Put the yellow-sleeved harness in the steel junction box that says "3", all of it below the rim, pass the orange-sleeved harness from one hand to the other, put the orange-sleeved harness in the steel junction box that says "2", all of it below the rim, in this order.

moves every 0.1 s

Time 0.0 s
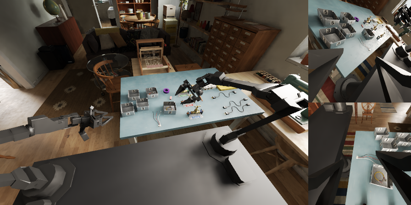C547 R538628373426563478462488592066 L438634346567551554573470439066

R499494501502500501493 L501493502501500499500
R496498505505497499500
R491503511510491494479
R485511518518482488500
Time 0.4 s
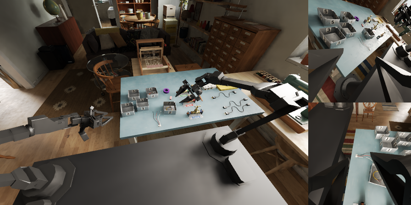C547 R538630374429567477457486589045 L438635346566552554573470439066

R480520523525474481487
R478527528529468477500
R476531531531466475494
R475533534532465474500
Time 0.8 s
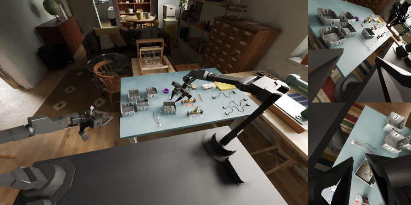C547 R532640382457588480426479564026 L438635346566552554573470438066

R474533536533464474496
R473531536533463475500
R472529537533463475497
R474527535530466478500
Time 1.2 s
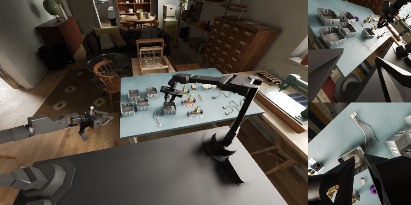C547 R525653392490599501403490524019 L438635346566552554573470438066

R477525531525471482500
R484524524518479487500
R493523517511489493500
R497517511506495497500
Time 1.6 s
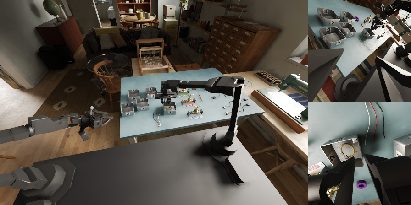C547 R521663398503598517400502502019 L438635346566552554573470438066

hold
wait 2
R499497501
hold
R499497501
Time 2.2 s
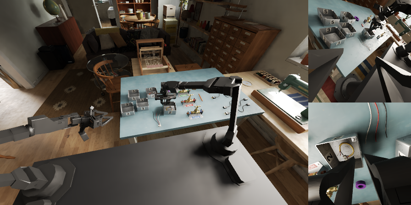C547 R521665399503598518400503501019 L438635346566552554573470438066

R498500503503502501500
R497505506505503501500
R496512508507504502500
R495519509508503502500
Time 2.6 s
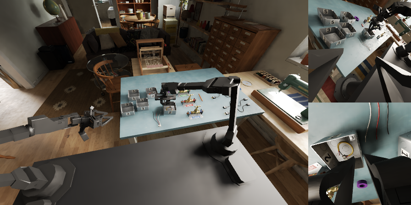C547 R521668401503597522400502505019 L438635346566552554573470438066

R496522509507503502500
R499523509
R500518507
hold
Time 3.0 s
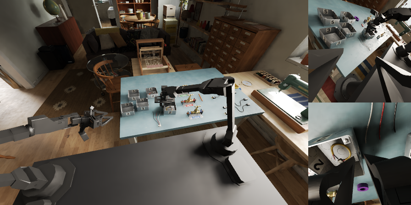C547 R521676402503596526400501506019 L438635346567552554573470438066

R501502504501501501500
R501498504
hold
R501497503501501501481
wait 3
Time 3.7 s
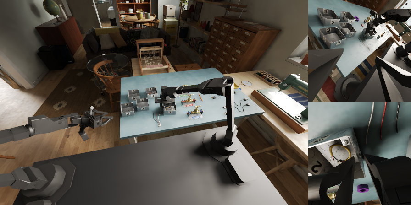C547 R521677403503596526400501507019 L438635346567552554573470438066

hold
hold
hold
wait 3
R495491496
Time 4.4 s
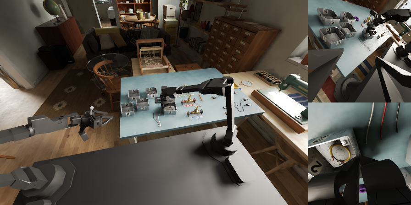C547 R521677403503596527400501507001 L438635346567552554573470438066

R491487488502500502500
R487486482
R484486476
R483485475
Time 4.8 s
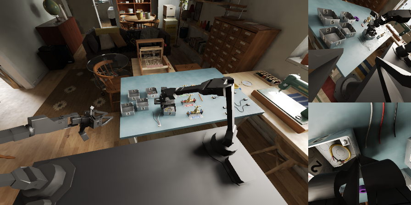C547 R520677399504596527400502508001 L438635346567552554573470438066

R484485478
R488485485
R491485492502499503518
hold
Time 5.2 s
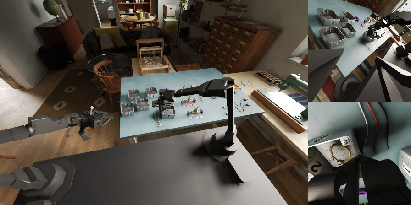C547 R517677393504596526400502507003 L438635346567552554573470438066

hold
hold
R495485500
R493477501
R492469501502499505500
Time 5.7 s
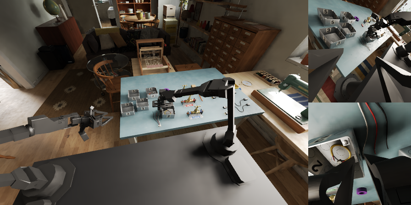C547 R517676393504596526400502507019 L438635346567552554573470438066

R497463500503498508500
R505460500503497511500
R516465498502496516500
R525471499502496519500
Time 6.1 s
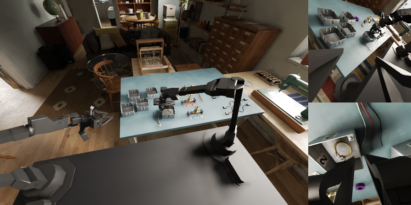C547 R519669391496596527400495503019 L438635346567552554573470438066

R524475501502497520500
R520478502503498517500
R511482501503499512500
hold
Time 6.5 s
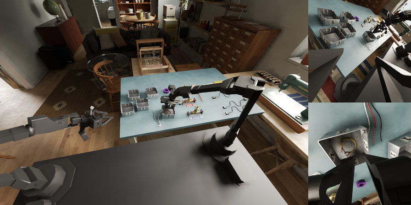C547 R526665391479594527402479500019 L438635346567552554573470438066

hold
hold
hold
R497499505500500503500
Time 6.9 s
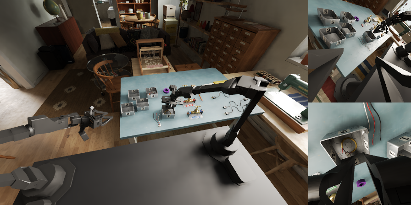C547 R526664390478594527403477500019 L438635346567552554573470438066

R495508507498501503504
R494520509497501503500
R493528511496501503500
R490529512
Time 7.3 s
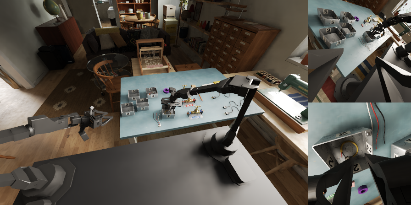C547 R526672391477595522403476501023 L438635346567552554573470438066

R490528512
R490525511501501503500
R490521510
R490516509
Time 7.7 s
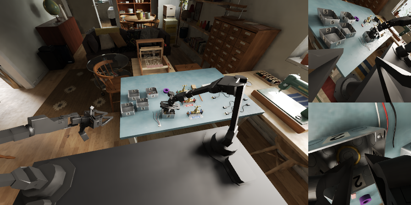C547 R524682392476595521403475502023 L438635346567552554573470438066

R491511509
R492505507
hold
R494499505501500501477
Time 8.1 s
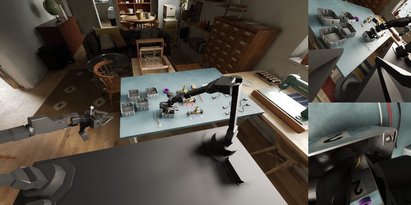C547 R523685394475594522403474502023 L438635346567552554573470438066

hold
hold
R496497503
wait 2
R499486501
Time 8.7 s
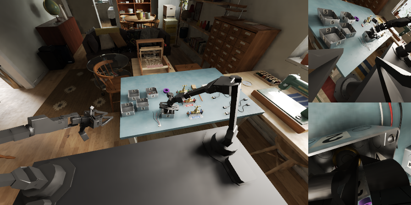C547 R523685394476595521403475502005 L438635346567552554573470438066

R503474498
R505458497
R505442498
R500428500503500503500
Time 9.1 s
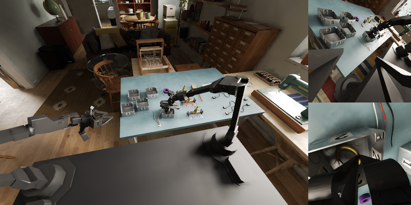C547 R524678392476595520403476502005 L438635346567552554573470438066

R494418502504500504500
R487413505
R479417505
R460438505503498504500
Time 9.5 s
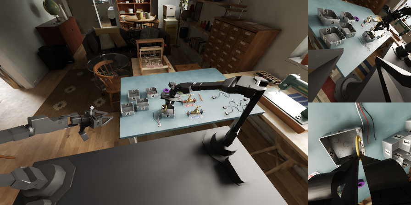C547 R523657392476595521403475502005 L438635346567552554573470438066

R440461505502496504500
R421477506502494506500
R411488506501493506500
R407488507502494508500
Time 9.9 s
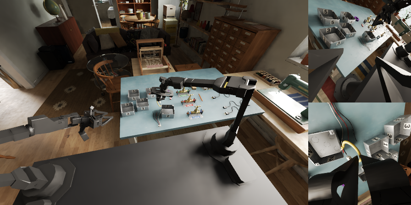C547 R504650394472594520404472497005 L438635346567552554573470438066

R407487508503495510500
R407487508504496512500
R409486508504497513500
R412487507504497513500
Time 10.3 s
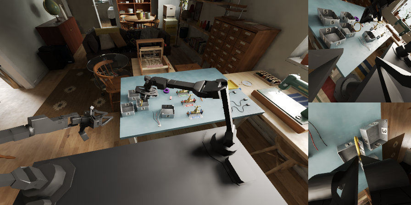C547 R476649396463590521407464492005 L438635346567552554573470438066

R419488506505498512500
R436492505504498509500
R454496504504499507500
R473494503
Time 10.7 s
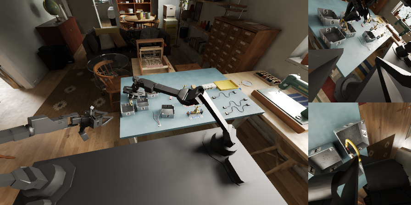C547 R455651398455587522411457489005 L438635346567552554573470438066

hold
R492486502
hold
hold
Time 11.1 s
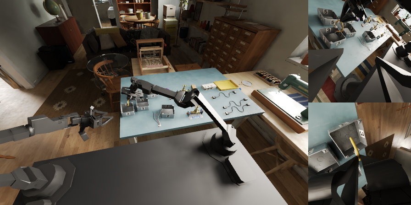C547 R452653398455586523411456489005 L438635346567552554573470438066

hold
hold
hold
hold
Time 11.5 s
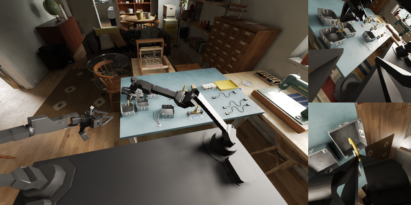C547 R452653398455586523411456489005 L438635346567552554573470438066

R496484500505497504500
R497488500507494504500
R497505500507493503500
R497514500506494503500
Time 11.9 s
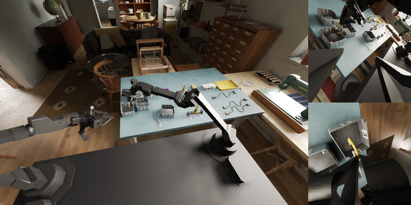C547 R452658399455586524411457484005 L438635346567552554573470438066

R496519500
R494521500
R490518500502500504500
R485517499502500504500
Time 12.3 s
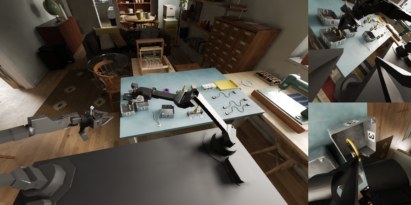C547 R452667399452584525412456480005 L438635346567552554573470438066

R481513496
R476508495
R473504494
R474503494
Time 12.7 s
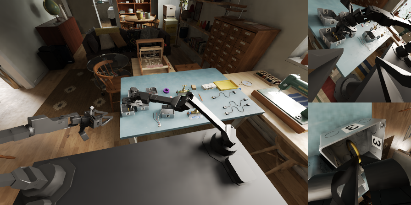C547 R447676398452584525412456481005 L438635346567552554573470438066

R479498495
R486493498501500503511
hold
L502493502
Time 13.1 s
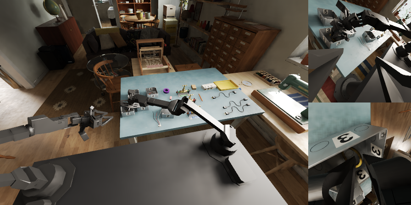C547 R444679396452584525412456480016 L438635346567552554573470438066

hold
hold
hold
R497471500
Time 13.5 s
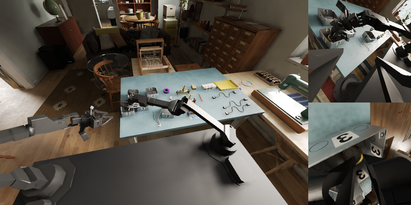C547 R444679397452584525412456480016 L438634346567551554573470439066

R501457499502500504500
R508441498
R514424501503501505500
R523424514503501504500
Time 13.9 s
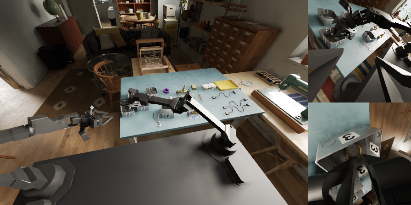C547 R447673395453585525412457481016 L438634346567551554573470439066

R535436530503502502503
R547450549503504499500
R556458562503505498500
R559462567504506498500
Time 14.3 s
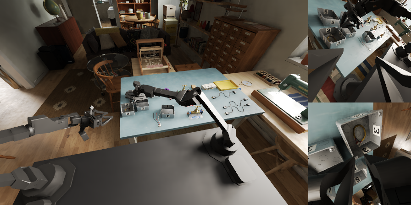C547 R459663405457586526410461482019 L438634346567551554573470439066

R558463565504505498500
R556464562504505499500
R555465560505504499500
R554469562505504499500
